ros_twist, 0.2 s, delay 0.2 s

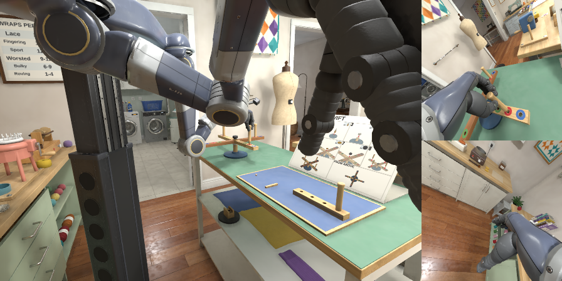R 468 -395 332, 2 1 -100, 41 -91 0, 96, tips 15 -12 123, 21 106 124, 4 106 125, -13 107 122, -28 104 102. L 315 564 194, 12 23 -97, -22 -94 -25, 7, tips 14 -35 123, 24 -57 125, 6 -58 125, -10 -43 56, -22 -42 51. Base. Camera 409 -523 375, -27 94 -22, 96 27 -4

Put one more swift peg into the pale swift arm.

right_twist: {linear: {x: 0.000, y: 0.000, z: 0.000}, angular: {x: 0.00, y: 0.00, z: 0.00}}
right_gripper: {position: 0.096}
right_thumb: {thumb_x: 0.000, thumb_y: 0.000, thumb_z: 0.000}
right_index: {index_x: 0.000, index_y: 0.000, index_z: 0.000}
right_middle: {middle_x: 0.000, middle_y: 0.000, middle_z: 0.000}
right_ring: {ring_x: 0.000, ring_y: 0.000, ring_z: 0.000}
right_little: {little_x: 0.000, little_y: 0.000, little_z: 0.000}
left_twist: {linear: {x: -0.001, y: 0.001, z: -0.026}, angular: {x: 0.00, y: 0.00, z: 0.00}}
left_gripper: {position: 0.000}
left_thumb: {thumb_x: 0.000, thumb_y: 0.000, thumb_z: 0.000}
left_index: {index_x: 0.000, index_y: 0.000, index_z: 0.000}
left_middle: {middle_x: 0.000, middle_y: 0.000, middle_z: 0.000}
left_ring: {ring_x: 0.000, ring_y: 0.000, ring_z: 0.000}
left_little: {little_x: 0.000, little_y: 0.000, little_z: 0.000}
cmd_vel: {linear: {x: 0.000, y: 0.000}, angular: {z: 0.00}}
